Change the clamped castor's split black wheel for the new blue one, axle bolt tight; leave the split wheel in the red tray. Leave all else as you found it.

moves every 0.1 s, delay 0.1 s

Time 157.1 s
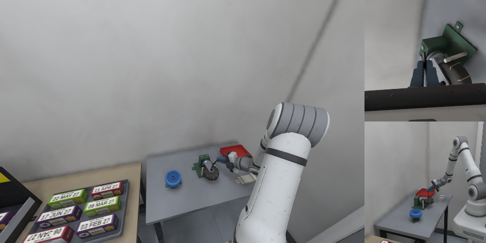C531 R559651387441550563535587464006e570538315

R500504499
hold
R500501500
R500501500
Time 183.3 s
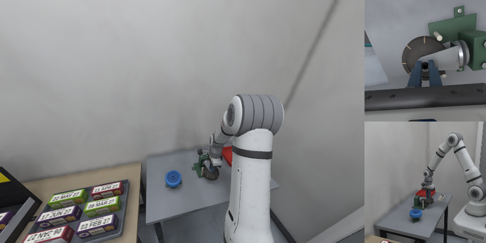C531 R548662376500600500477500597012e543532315

R501499500501444500500
R501499500500464500500
R501500500500485500500
hold
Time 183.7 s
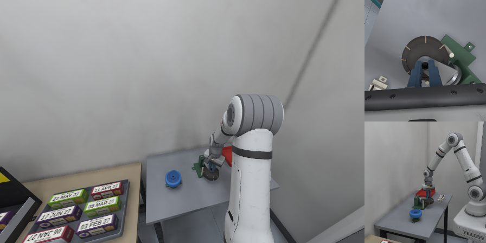C531 R548661376500600500418500558012e543532315

hold
R501500500500500499510
R501500500500501499507
R501500500500501500500
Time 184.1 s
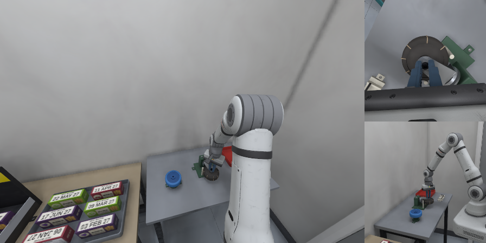C531 R548661376500600500416500555012e543532315

hold
R500499500500504500500
R499499500500523500500
R500500500500545500500
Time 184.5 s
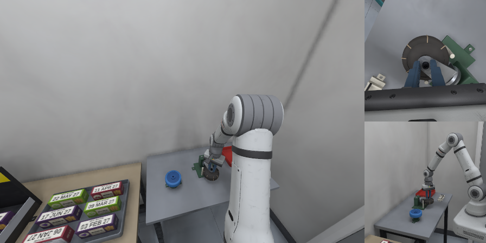C531 R549661376500600500418500557019e543532315

R500500500500557500500
R500500500500560500500
R500500500500560500500
R500500499499560500500
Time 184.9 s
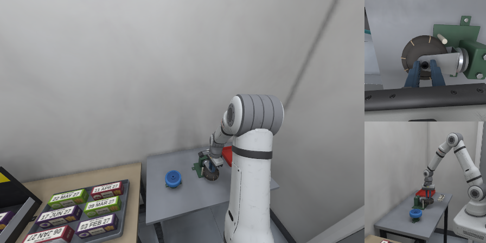C531 R549661376500600500476500597019e543532315

R500500499499560500500
R500500500500560500500
R500500500500560500500
R500500500500560500500
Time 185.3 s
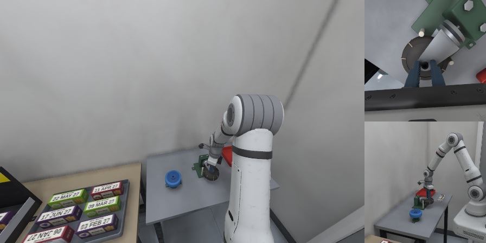C531 R549662376500600500557500582019e543532315

R500500500499560500500
R500500500499560500500
R500499500500560500500
R500499500500559500500
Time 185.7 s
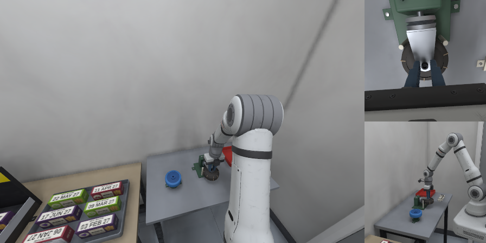C531 R549662376500600500599500511019e543532315

R500500500500559500500
R500500500500560500500
R500500500500560500500
R500500500500560500500
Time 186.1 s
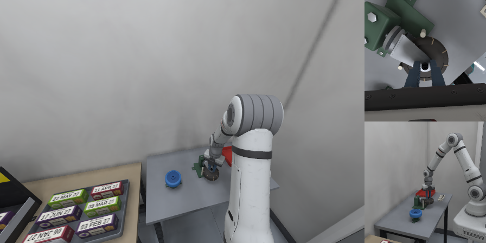C531 R549662376500600500574500433019e543532315

R500500500500560500500
R500500500500560500500
R500499499500560500500
R500500499500560500500
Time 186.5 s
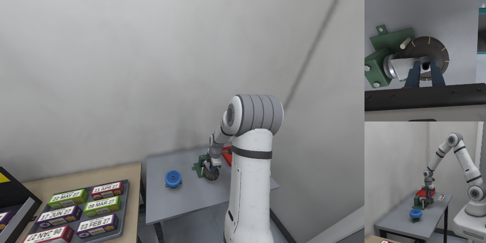C531 R549662376500600500499500400019e542532315

R500500500500560500500
R500500500500556500481
R500500500500536500500
R500500500500515500500
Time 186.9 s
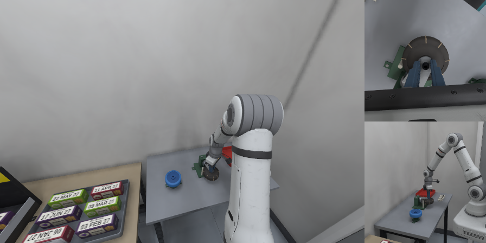C531 R549662376500600500425500434016e543532315

hold
R500500501500496500500
R500500501500475500500
R500500501500454500500
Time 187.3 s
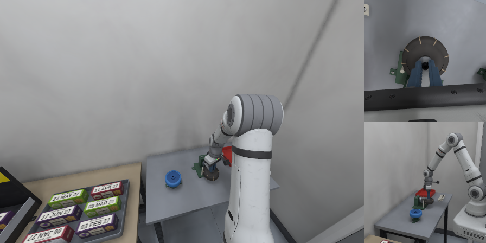C531 R549662376500600500418500443012e543532315

R500500501501442500500
R500500501501440500500
R500500500500440500500
R500500500500440500500
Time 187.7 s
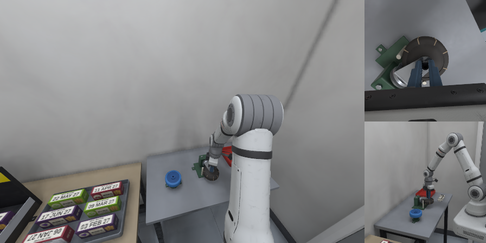C531 R549662376500600500476500403012e542532315

R500500500500440500500
R500500500500440500500
R500500500500440500500
R500500500500440500500
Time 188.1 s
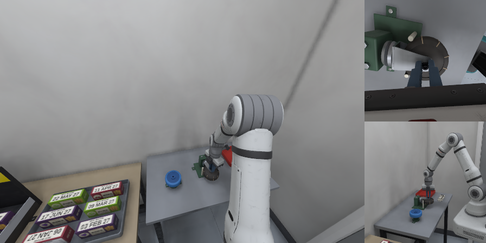C531 R549662376500600500558500418012e543532315

R500500499500440500500
R500500499500440500500
R500500499500440500500
R501500499500440500500
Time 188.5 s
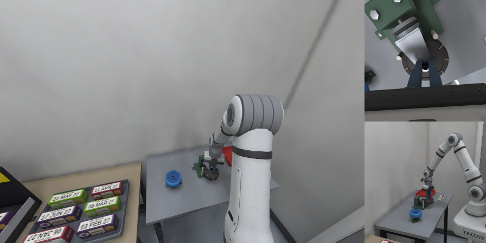C531 R548661376500600500599500489012e543532314

R501500499500440500500
R501500499500440500500
R501500499500440500500
R501500499500440500500
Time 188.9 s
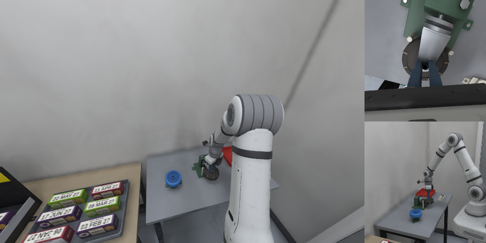C531 R548661376499600500574500568012e543532315

R501500500500440499500
R501500500501440499500
R501500500501440500500
R501500500500441500500
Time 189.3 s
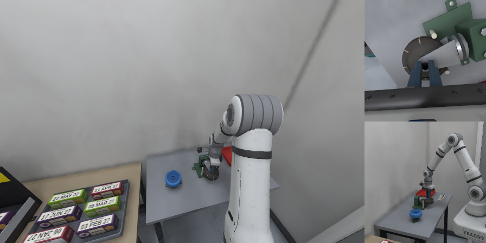C531 R548661376500600500498500600012e543532315

R501500500500440500500
R501500500500444500500
R501500501501464500500
R501500501501485500500
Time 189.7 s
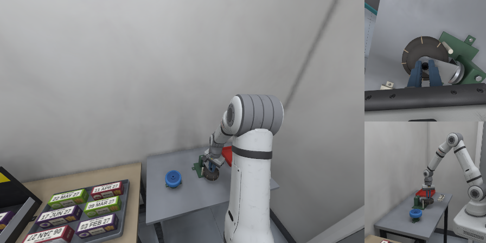C531 R548661376500600499425500566012e543532315

hold
hold
R501500501500501500510
R501500501500501500507
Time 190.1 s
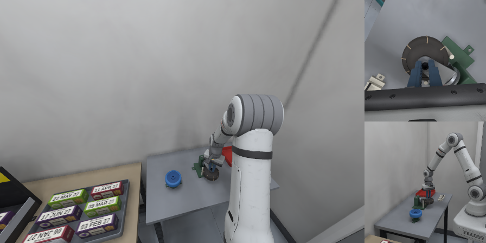C531 R548661376500600500416500555012e543532315

hold
hold
R500499499500504500500
R500499500500523500500
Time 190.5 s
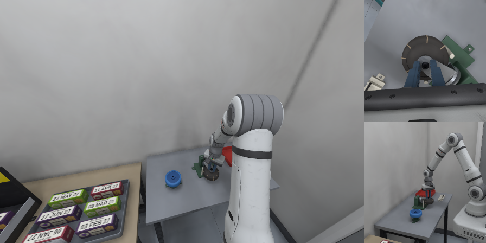C531 R549661376500600500417500556019e543532315

R500500500500545500500
R500500500500557500500
R500500500500560500500
R500500500499560500500
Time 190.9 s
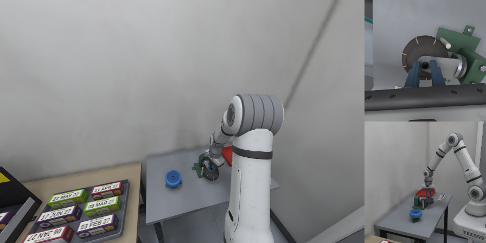C531 R549661376500600500456500590019e543532314

R500500500499560500500
R500500500500560500500
R500499500500560500500
R500500499500560500500
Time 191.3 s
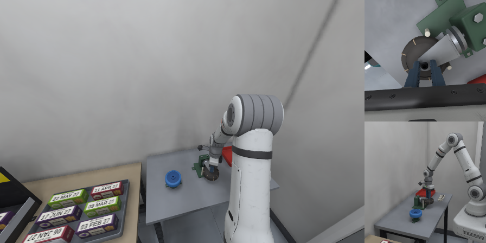C531 R549661376500600500538500592019e543532314

R500500500499560500500
R500500500499560500500
R500500500500560500500
R500500500500560500500
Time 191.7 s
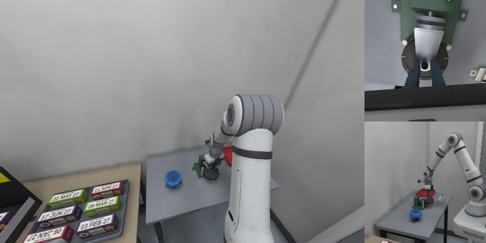C531 R549661376500600500595500532019e543532315

R500500500500560500500
R500500500500560500500
R500500499500559500500
R500499500500559500500
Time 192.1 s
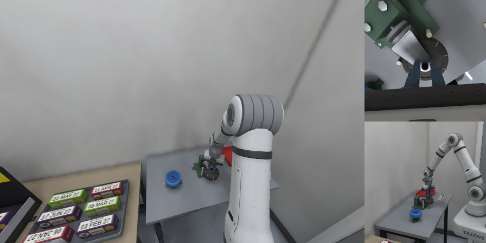C531 R549661376500600500587500450019e543532314

R500499500500560500500
R500500500500560500500
R500500500500560500500
R500500500500560501500
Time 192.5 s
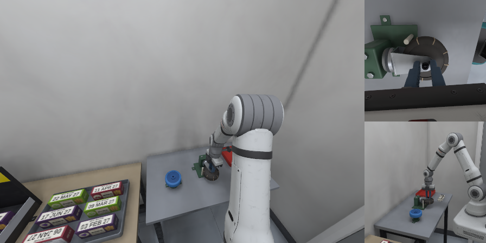C531 R549661376500600500520500402019e542532314

R500500500500560501500
R500500499500560500500
R500500500500556500481
R500499500500536500500
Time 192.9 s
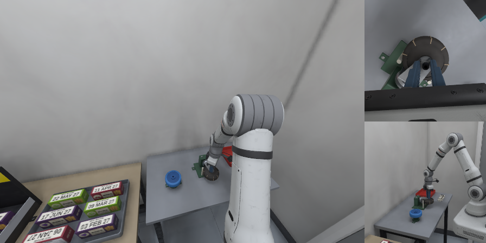C531 R549661376500600500439500420019e543532315

R500500500500515500500
hold
R500500500500496500500
R500500500500476500500
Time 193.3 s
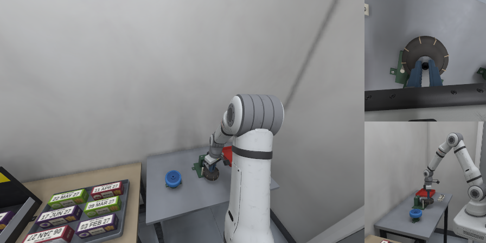C531 R548661376500600500417500444013e543532315

R500500500500454500500
R500500500500442500500
R500500500500440500500
R500500500500440500500
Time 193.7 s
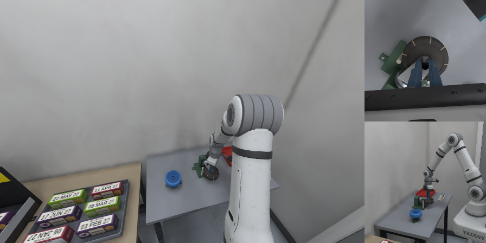C531 R548661376500600500457500410012e543532315

R500500500500441500500
R500500500501441500500
R500500500501440500500
R500500500500440500500
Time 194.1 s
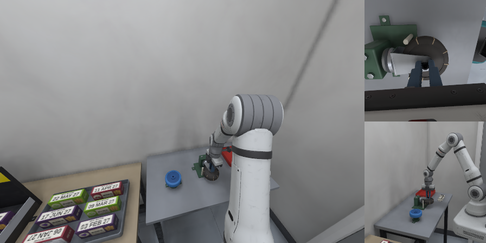C531 R548661376500600500539500408012e543532315

R500499500500440500500
R500499500500440500500
R500499500500440500500
R501500500500440500500
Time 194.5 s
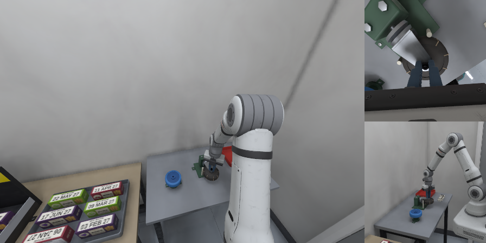C531 R548661376500600500595500469012e543532314

R501500500500440500500
R501500500500440500500
R501500500500440500500
R501500500501440500500
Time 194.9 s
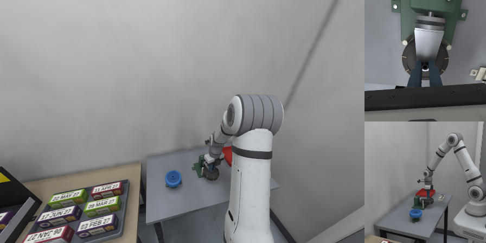C531 R548661376500600500586500551012e543532315

R501500500501440500500
R501500500500441500500
R501500500500441500500
R501500500501440500500
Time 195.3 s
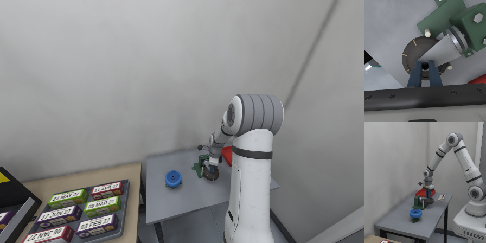C531 R548661376499600500519500598012e543532315

R501499500501440500500
R501499500501440500500
R501499500500444499500
R501499500500463499500
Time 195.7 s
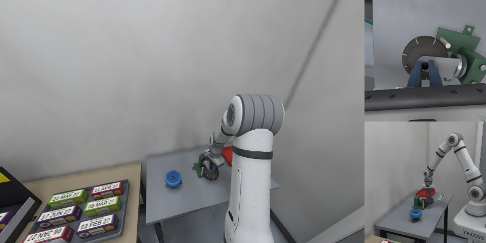C531 R548661376499600500439500579012e543532314

R501498500500485500500
hold
hold
R500499500
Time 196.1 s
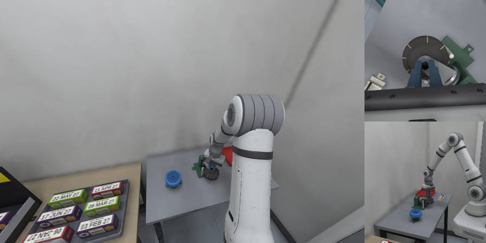C531 R549661376500600500417500555012e543532314

hold
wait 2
R500495500
R500488500
R500476500
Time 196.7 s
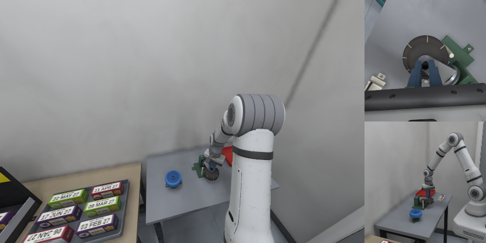C531 R549660375500600500417500555012e543532313

R501467500500502500500
R506468501500511500500
R512476502500523500500
R521487505500539500500
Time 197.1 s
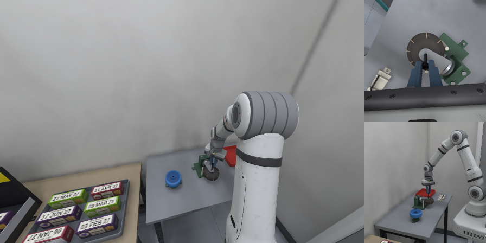C531 R549649376500600500420500560012e542528306

R527495507500551500500
R531500507499557500500
R531501507499557499500
R530501507500556499500
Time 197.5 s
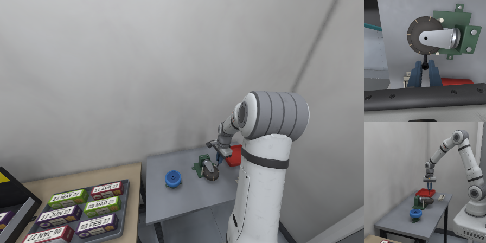C531 R559645378499600500474500596012e546528306

R529502507500555499500
R527506506500552500500
R524512506500546500500
R519520505500537500500
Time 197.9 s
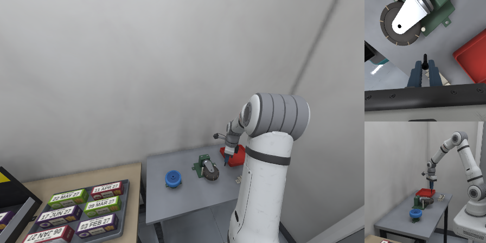C531 R571647381500600500549500587012e551531310

R514529503500528500500
R508539502500516500500
R503544501
R501536500500501499500
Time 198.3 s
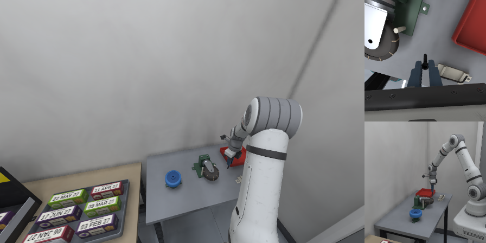C531 R578658382500600500580501560012e556536318

R500524500
R500510499
R500503500
hold
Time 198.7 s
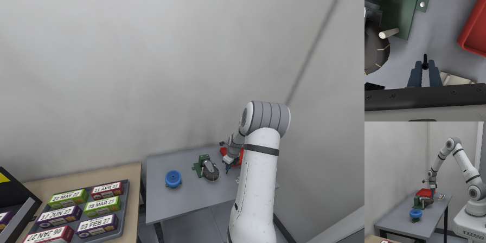C531 R578669382500600500581500559012e558540324

hold
R500502499
R500505499
R500507499
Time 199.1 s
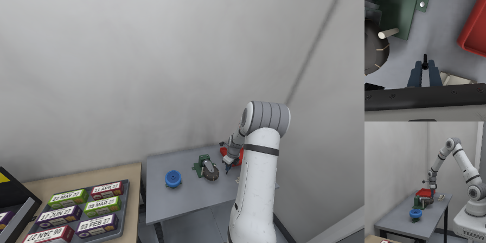C531 R578670382500600500580500559012e558541324

R500506499
R500503499
R500501499500500500512
hold
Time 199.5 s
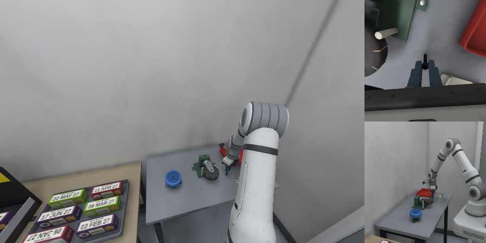C531 R578672382500600500580500559012e558542325

hold
hold
hold
hold
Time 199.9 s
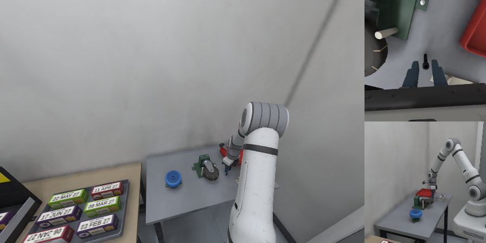C531 R578672382500600500580500559024e558542325

hold
R500495500
R500488500
R499478500501501500500
